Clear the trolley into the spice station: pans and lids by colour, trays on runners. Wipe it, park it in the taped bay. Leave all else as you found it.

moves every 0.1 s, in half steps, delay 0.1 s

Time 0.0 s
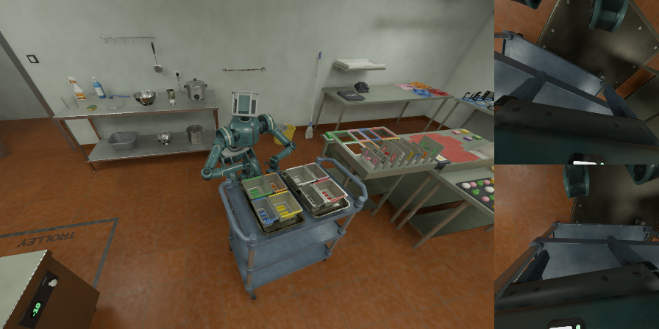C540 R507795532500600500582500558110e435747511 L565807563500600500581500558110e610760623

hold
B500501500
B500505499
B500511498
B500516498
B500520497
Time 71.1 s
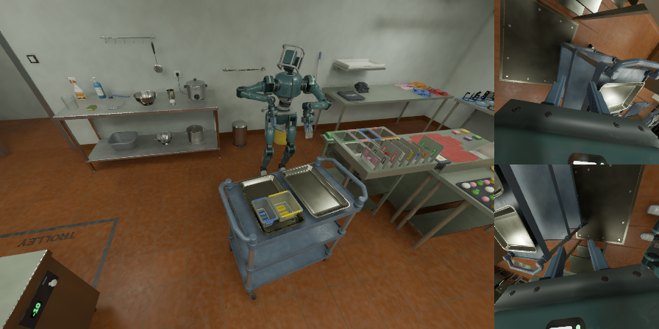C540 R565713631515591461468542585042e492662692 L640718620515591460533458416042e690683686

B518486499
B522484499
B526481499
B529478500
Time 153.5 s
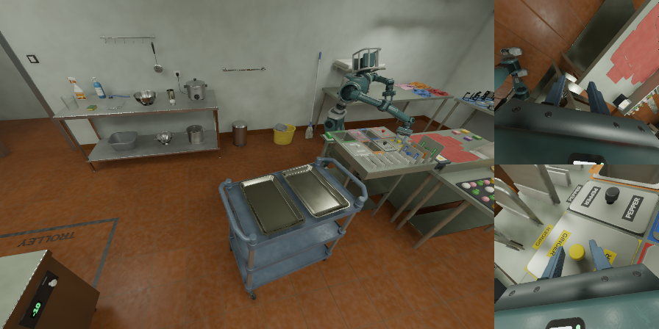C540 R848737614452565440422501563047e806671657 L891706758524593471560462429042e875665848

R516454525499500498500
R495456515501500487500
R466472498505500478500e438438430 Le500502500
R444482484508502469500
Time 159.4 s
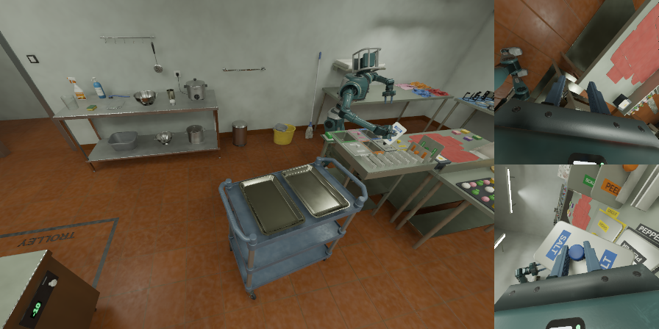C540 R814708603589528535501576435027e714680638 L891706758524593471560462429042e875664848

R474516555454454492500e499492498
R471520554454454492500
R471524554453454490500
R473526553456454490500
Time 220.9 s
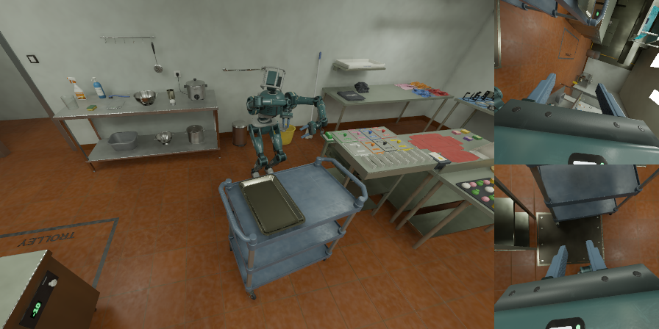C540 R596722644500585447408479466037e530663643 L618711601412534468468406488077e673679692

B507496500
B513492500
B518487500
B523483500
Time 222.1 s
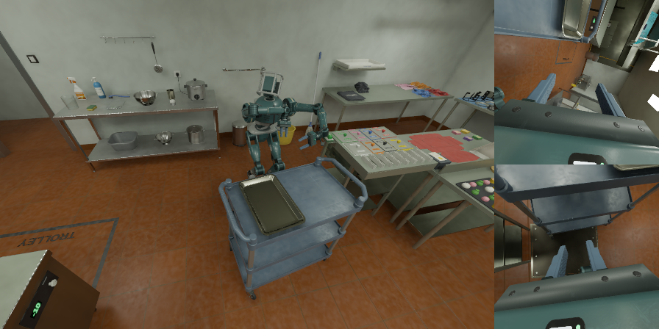C540 R585722600500585447408479467037e518663602 L607711556412534468468406488077e662679651

B553463499
B553463499
B553463500
B552464500
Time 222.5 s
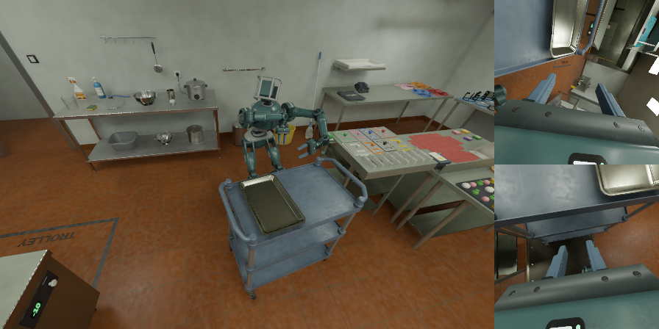C540 R576722568500585447408479467037e509663567 L598711524411534468468406488077e653679615

B551465499
B549465499
B545468499
B543470500
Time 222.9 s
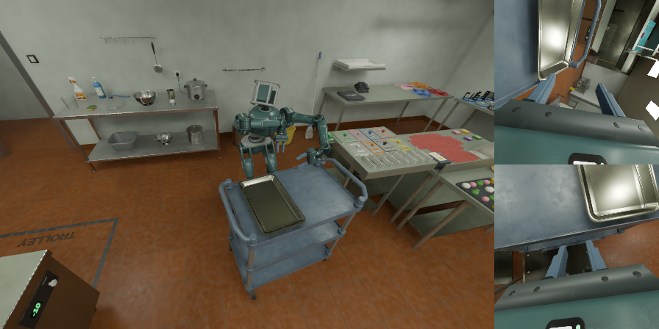C540 R569723542500585447408479467037e501663542 L590711498411534468468406488077e646679589

B540473500
B535475500
B530478499
B525482499
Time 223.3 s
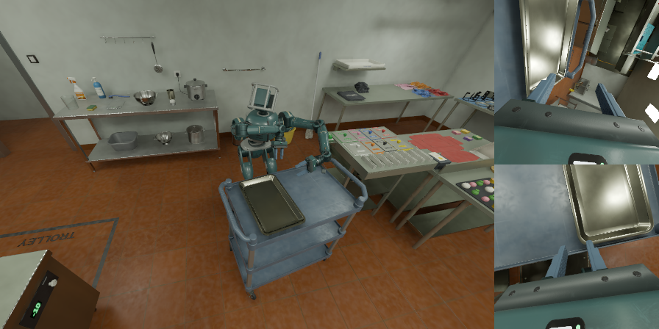C540 R564723525500585447408479467037e497663527 L586711481411534468468406488077e642679574

B520486500
B515490500
B509494500
B504498500
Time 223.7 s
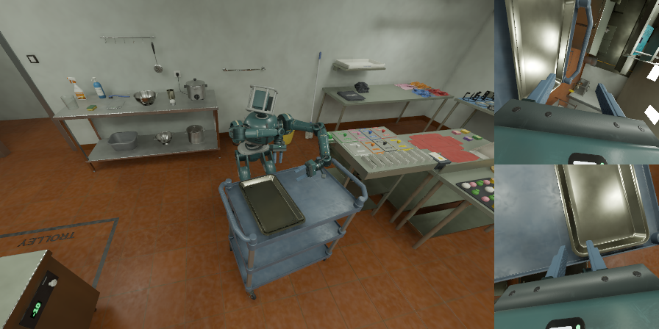C540 R561723515500585447408479467037e494663515 L583711471411534469468406488077e638679562

hold
hold
hold
hold
R505540490 L507540503
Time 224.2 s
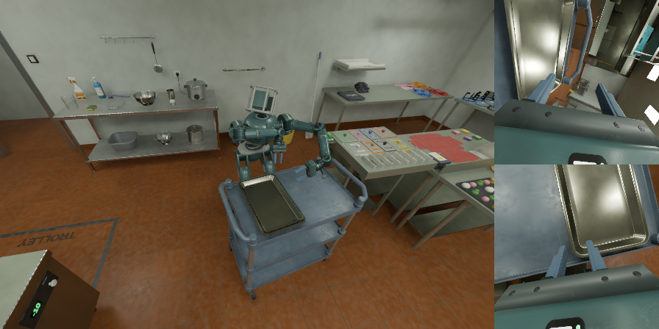C540 R561722515500585447408479467037e494663515 L583711471411534468468406488077e638679562

R511580481 L513580506
R514594477 L518594505
R511590476 L516584506
R509584477 L509552506499500498500
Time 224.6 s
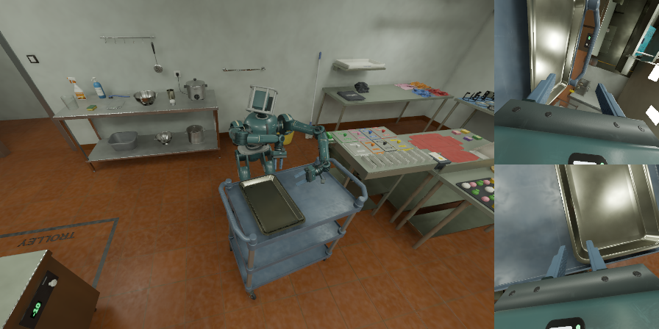C540 R563736511499585447408479467037e498670511 L585725472411534469468406488077e640687562

R509578477 L501520502
R505568478 L500504500
R500556478
R501536483
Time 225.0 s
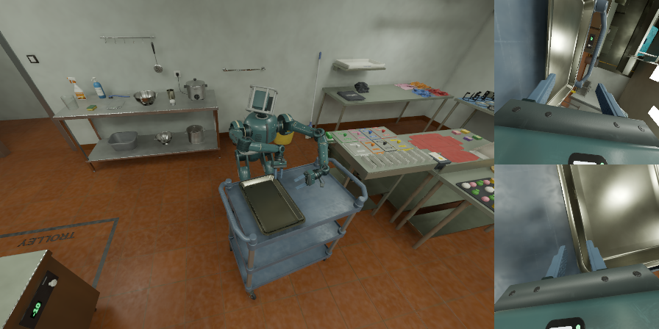C540 R565756506499585447408479467037e501682508 L587732473411534468468406489077e641691561

R500520488e499506498
Re497498499
hold
R500500500502498499464
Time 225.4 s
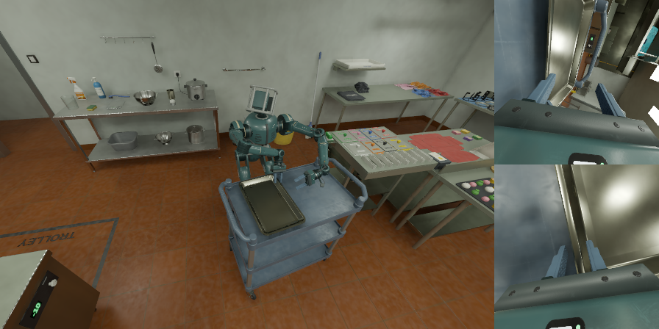C540 R565760503499585447408479467037e501683508 L587732473412534468468406489077e641691561

hold
R500500500500500500500
hold
hold
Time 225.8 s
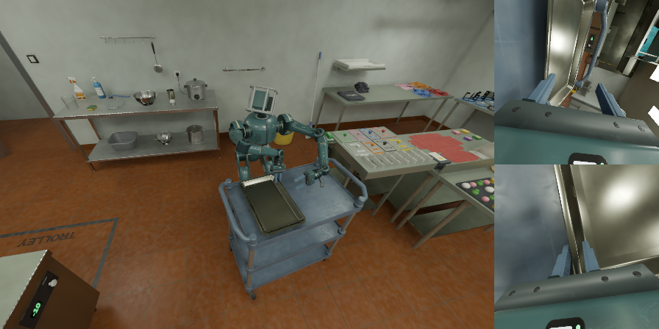C540 R565759503500585447408479467021e501683508 L587732473412534468468406489077e641691561

hold
R503496501501500494500
R500472500506500484500
R497444499510500472500
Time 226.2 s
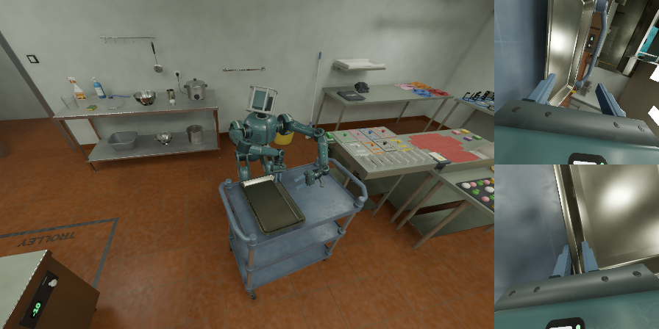C540 R565759503499584446408478467021e501683508 L587732473412534468468406489077e641691561

R492432498513500468500
R488432496513500468500
R485436495511500469500e410484504
R484442494509500470500e414488508
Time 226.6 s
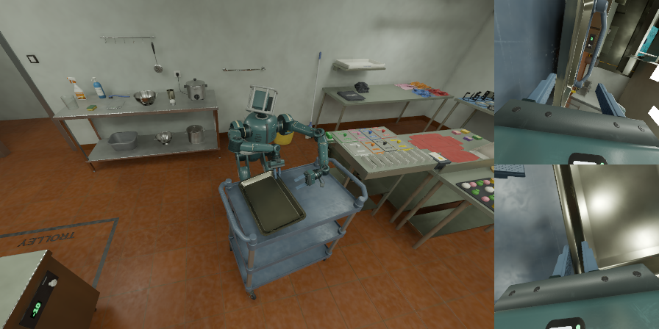C540 R562744502518587454406501466020e480677508 L587732473411534468468406489077e641691561

R491464497506500480500
R499486498
R502498499501500494500
hold
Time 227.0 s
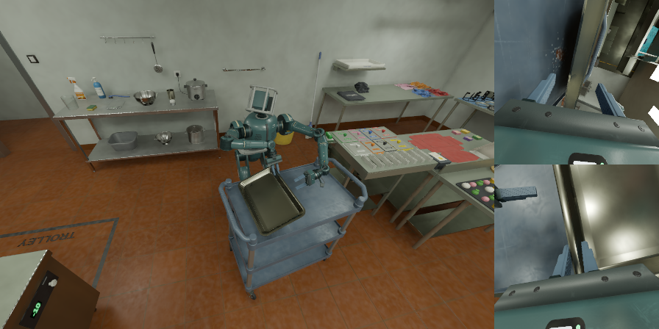C540 R560737502526586456406512467020e474677508 L587732473412534468468406489077e641691561

R500500500503498493500
hold
hold
L469512489e482504483
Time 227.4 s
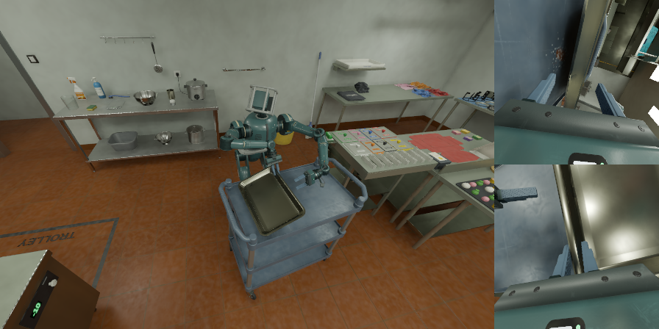C540 R560737502527586457407512467020e473677508 L587732473412534468468406489077e641691561

L435524477e463510469
L423530473
L428530473
L428528473
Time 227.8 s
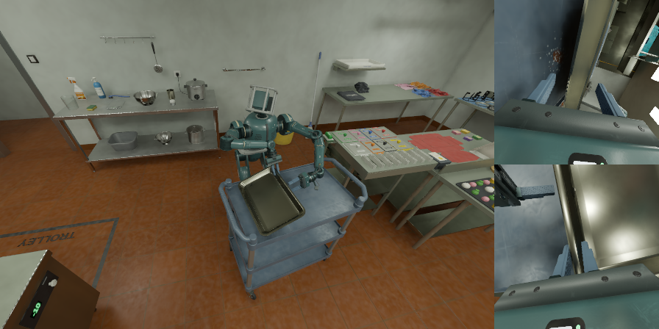C540 R560737502527586457407512466020e473677508 L576736469411534469468406489077e635693556

L432526475
L445522481
L465514487
L484506494
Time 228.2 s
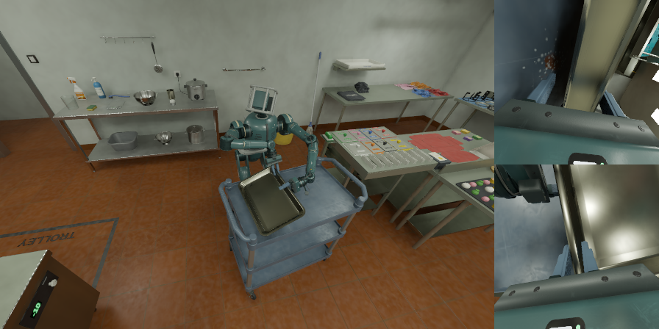C540 R560737502527586457407512466020e473677508 L560742463411534469468406489077e624699549

hold
L500500500
L500500500500500500460
L500500500500500500460
L500500500500500500460
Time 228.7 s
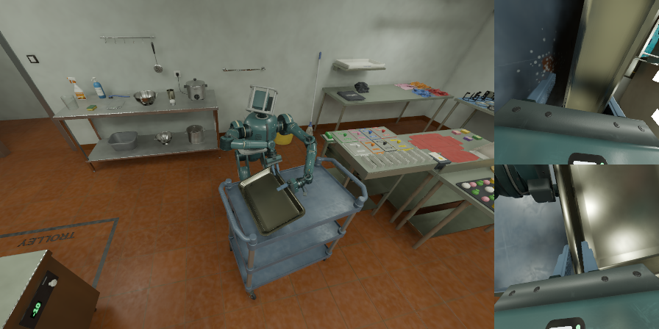C540 R560737502527586457407512466020e473677508 L559743463412534468468406489077e623700549

L500500500500500500460
L500500500500500500460
L500500500500500500460
L502502499500500500460
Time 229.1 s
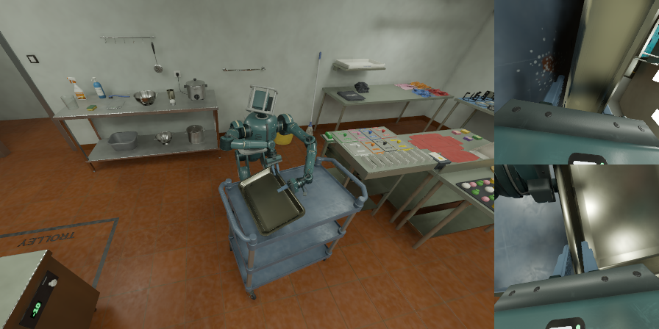C540 R560737502527586457407512466020e473677508 L559742463411534468468406489041e623699549

hold
L502504499
hold
hold
R503496501502500496526
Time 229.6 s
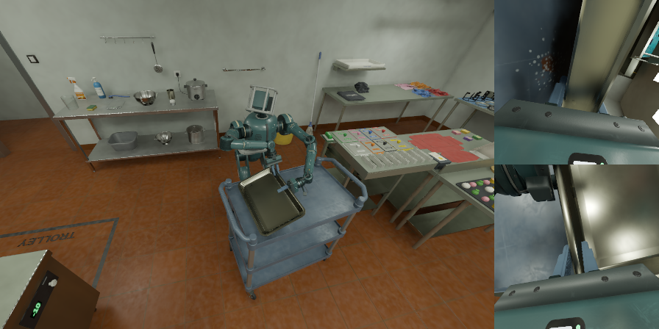C540 R560738502527586457407512466020e473677508 L559742463412535468467406488036e623699549

hold
L500500500499500503500
R498502501501500497500
hold
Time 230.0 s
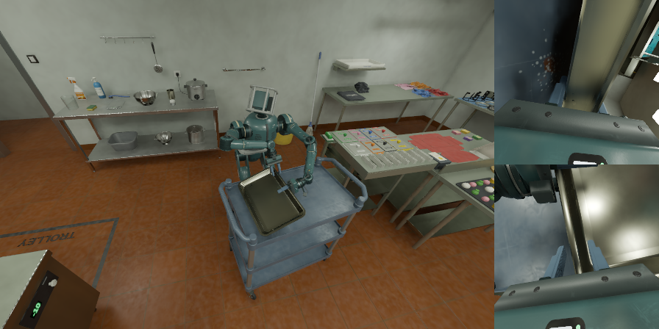C540 R560737501528586457407514466046e473677508 L559743463412535469467406488035e623700549

hold
R495484508
R488456518
R484434522
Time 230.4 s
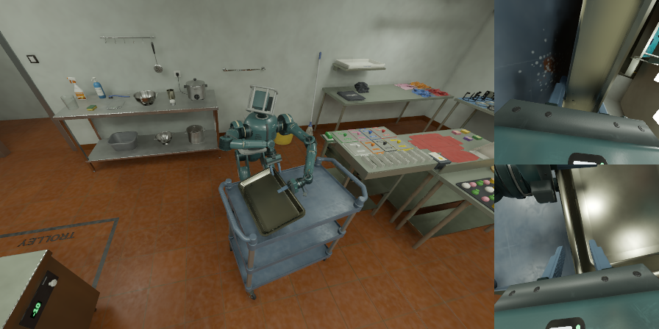C540 R559735503528586457407514467046e472677509 L559743463412535469467406488035e623699549

R481430522499502503500
R474424515498508504500 L500480500498500511500
R463414505496514505500e480452527 L497452499491500527500
R452412495494520509500e477450531 L497430499486498538500
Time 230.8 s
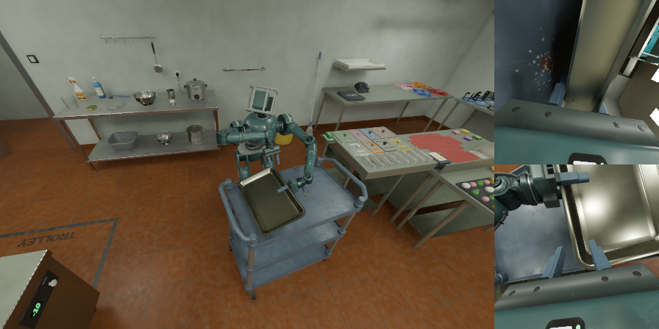C540 R554718506525586455405512470046e468669512 L559741463410531469471405489035e623700549

R441414490492526510500e477454531 L502426503486498540500
R431430490490530511500e475464531 L518432517487496535500
R419448485489536512500e473472529 L541438545490488525500e583492551
R433470488490530511500e478482521 L561448568495482515500
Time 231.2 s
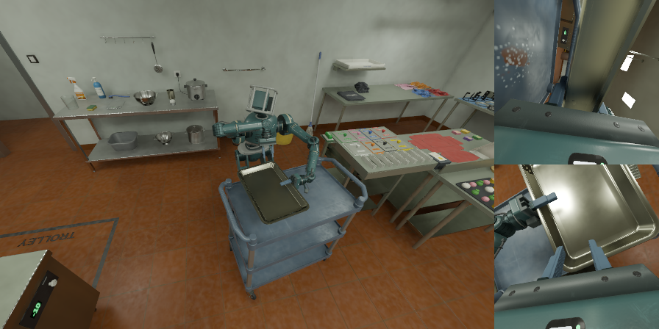C540 R537700504506584445400503494046e461658521 L563725467408503461497400499035e636702557

R465486497494516506500 L570454583498482508500
R489498498497506502500 L572464587499482506500
R497500499 L574468585498482504500
L574470585498482504500
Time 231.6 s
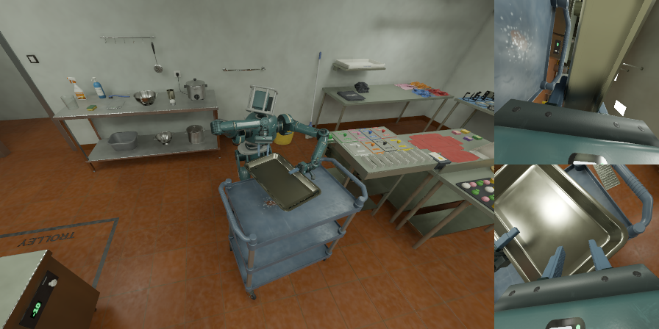C540 R533698503500582443400500501046e459657522 L580717485416502446499400499035e658698580

L572472587498480504500
L575474587496480505500
L575476587495482503500
L577478586497480502500e517498630
